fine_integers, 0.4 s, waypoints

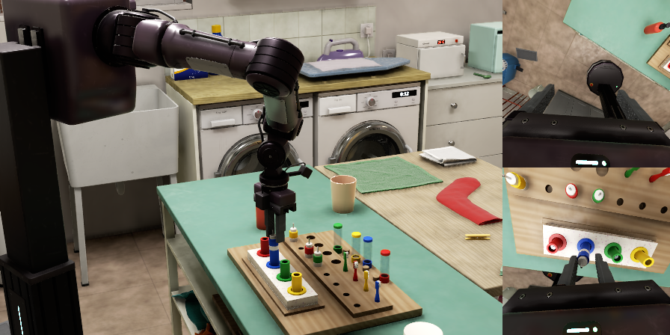R 339 -336 133, 0 0 -100, -19 -98 0, 30. L 370 298 535, 0 0 -100, 0 -100 0, 110. Base. Camera -719 -1385 809, 65 69 -32, 72 -69 -3
33938,-33580,13273,-31259,2946,42,3046,36982,29848,53458,-31408,18,31,11000,0,0,0

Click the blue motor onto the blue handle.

34044,-33690,13613,-31282,2944,48,3318,36837,29914,53450,-31422,16,12,11000,-16,-21,-5
